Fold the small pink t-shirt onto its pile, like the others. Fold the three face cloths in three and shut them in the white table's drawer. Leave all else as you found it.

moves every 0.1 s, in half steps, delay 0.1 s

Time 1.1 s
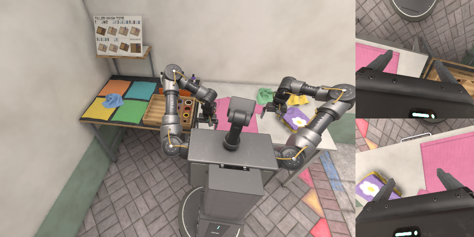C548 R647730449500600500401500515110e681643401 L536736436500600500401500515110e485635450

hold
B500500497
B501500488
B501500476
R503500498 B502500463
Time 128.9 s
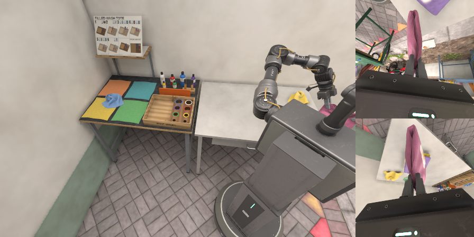C548 R750703421467582546418500442007e775640326 L731703445533582453582500558006e648639497

L500500500500500500500 B558500499
B552500500
B544500500
L496498498 B531500500
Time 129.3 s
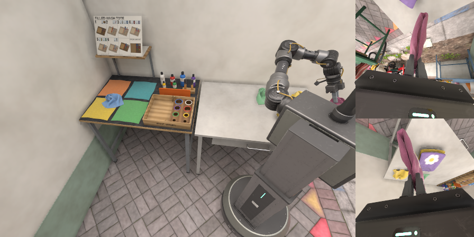C548 R768704434467582546418499442007e793640338 L749704458533582453581500558006e666639510

B516500500
B505500504
B501500515
B501500529
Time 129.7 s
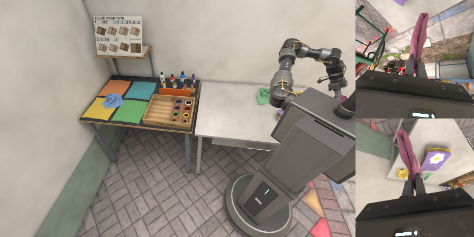C548 R771703437466582546419500441007e797640343 L751703461534582454581500559006e667639513

R499500505 L499500505 B503500542
R502504511500500500500 B505500552
L500502507 B506500561
B506500569
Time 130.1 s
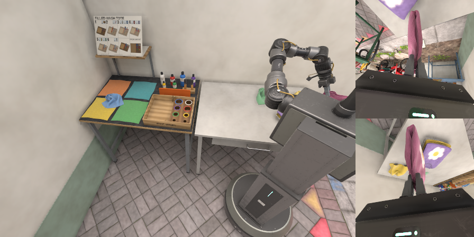C548 R761704456460582541429500430007e800640365 L738704476540582459571500570006e647639515

B506500574
L496498498 B507500578
B507500578
R499500503 L499500503500498500500 B507500577
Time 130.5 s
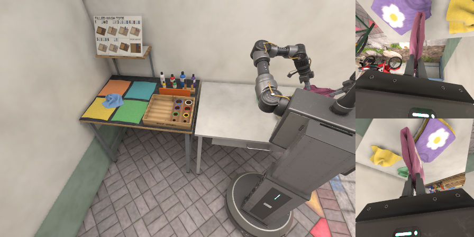C548 R740703479452582531446500416007e799640399 L713703494548582469554500584006e616639511

L500500500 B507500573
B506500568
B505500560
R502498496 B504500550
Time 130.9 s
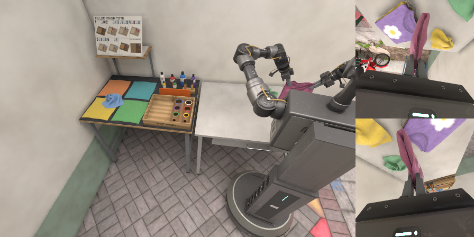C548 R717703496447582521464500407007e791640430 L688703505554582480536500593006e590639503

B504500538
L503498498 B503500525
R503500498 B501500513
R505500497 L505500497
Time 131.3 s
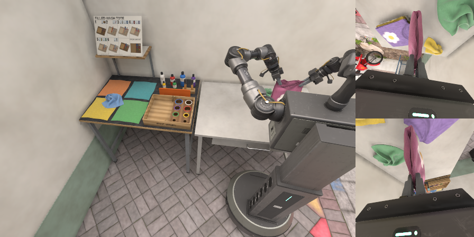C548 R707703502445582516471500404007e786640441 L677703508555582484528500596006e579639497

hold
hold
hold
L499500503
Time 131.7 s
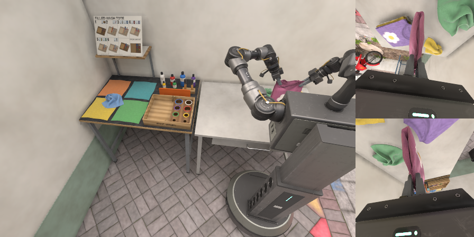C548 R708703501445582516471500404007e786640441 L678703507555582484528500596006e580639497

hold
hold
hold
hold
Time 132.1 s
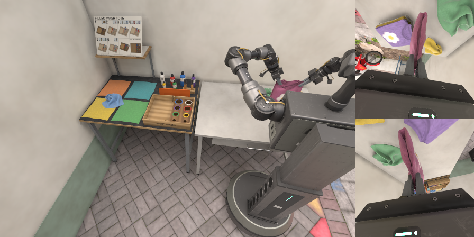C548 R708703501445582516471500404007e786640441 L678703508555582484528500596006e580639498

hold
hold
hold
hold
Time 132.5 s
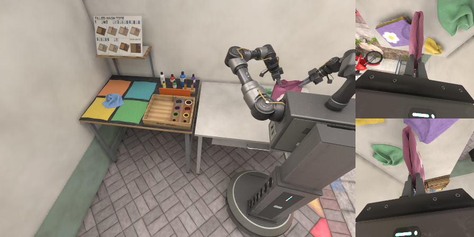C548 R708703501445582516471500404007e786640441 L678703508555582484528500596006e580639498

hold
hold
hold
hold
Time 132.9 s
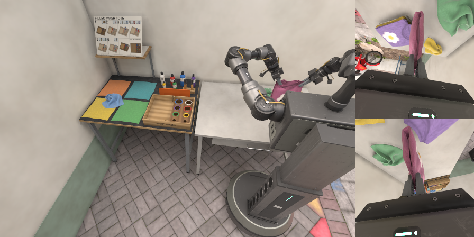C548 R708703501445582516471500404007e786640441 L678703508555582484528500596006e580639498

hold
hold
hold
hold
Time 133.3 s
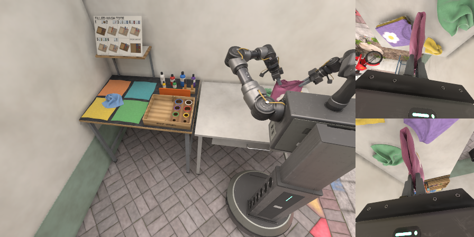C548 R708703501445582516471500404007e786640441 L678703508555582484528500596006e580639498

hold
hold
R501500495500498500500 L501500495500498500500
R504500488500496500500 L503500486
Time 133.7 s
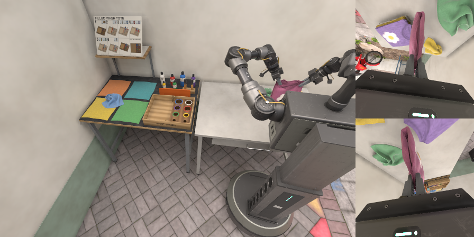C548 R708703501445582516472500404007e786640441 L678703507555582484527500596006e580639498

R508498479500494500500 L507498473500494500500
R510496471500494500500 L511498463500492500500
R514498461500492500500 L513498452500490500500
R516498456500488500500 L514498445500490500500
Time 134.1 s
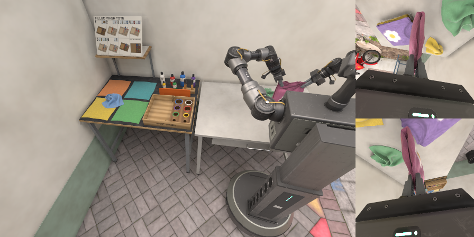C548 R710703495445582514476500403007e790640437 L680703501556582487523500597006e580639498

R520498451500486500500 L517498439500490500500
R519498447500486500500 L518498433500488500500
R521498446497486499500 L519498430498486501500e526484501
R521498446497486499500 L520498432498486501500e535480500
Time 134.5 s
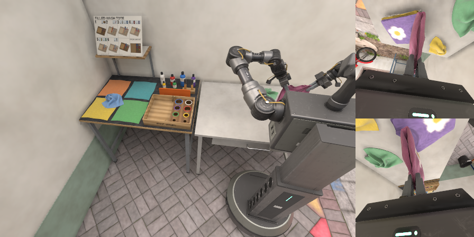C548 R714703485444582509485500401007e796640431 L684703487557582492514500599006e583638498

R521498446500486500500 L520498432500488500500e539478500
R520500448500486500500 L519498435500488500500
R519498454498486501500 L519498442500488500500
R519500458498488501500 L519498447499488498500
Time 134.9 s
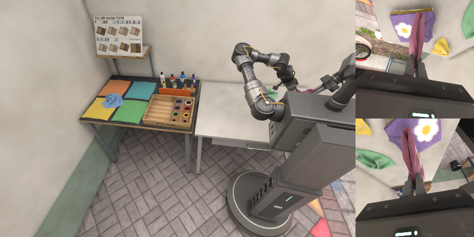C548 R719702474443582503494500400007e801640425 L688703474557582497505500600006e592634498

R518500464500488500500 L520500451499490498500
R518502464500488500500 L519502454500490500500
R518504464500488500500e515496475 L520504455500490500500
R521506464500488500500e517498474 L521504453500488500500
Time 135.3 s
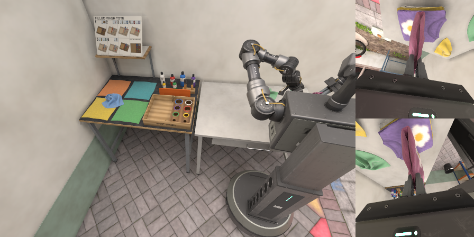C548 R722703466443582499502500400007e805640419 L692703464557582501498500600006e603630497

R521506464500488500500e515500475 L522506452500488500500
R522508463498488501500 L522508452500488500500
R521508464498488501500 L523510453500490500500
R520508467500488500500 L523508456500490500500
